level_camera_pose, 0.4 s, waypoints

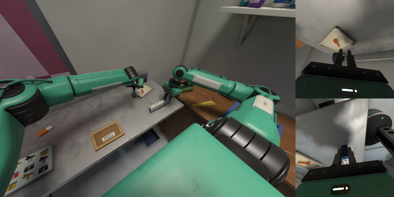R 116 472 444, -29 94 -17, 53 1 -85, 20. L -79 440 554, 4 82 58, -100 -1 8, 15. Camera 507, 0 71 71, 100 0 0
R529618361471594483553501415020 L480610388504582558400499508015

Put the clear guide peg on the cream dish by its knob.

R529618361471594483553501415000 L481615389512575565402499519000
